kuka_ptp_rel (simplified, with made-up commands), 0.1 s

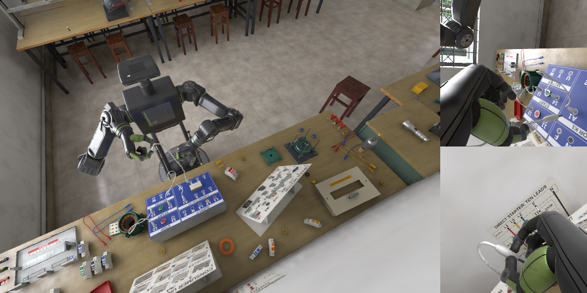R joints 98 29 -42 109 47 -89 126, 514 -55 1405, 55 80 -23, 83 -56 0, 0, tips 20 35 106, 20 55 108, 6 45 63, -10 43 56, -22 42 51. L joints 79 30 -46 98 104 -83 -70, 467 29 1148, 47 -35 -81, 59 81 -1, 25, tips 15 -19 124, 15 -75 125, 6 -44 74, -10 -40 66, -21 -39 60. Torso joints 412. Base. Camera 941 30 2018, -48 19 -86, 43 90 -4

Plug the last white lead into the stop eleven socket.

R: PTP_REL {A1 -0.16, A2 0.10, A3 0.01, A4 0.07, A5 -0.05, A6 0.11, A7 -0.03}
R: GRIP(0.5)
L: PTP_REL {A1 0.02, A2 -0.14, A3 -0.07, A4 0.05, A5 -0.11, A6 0.09, A7 0.15}
L: GRIP(25.2)
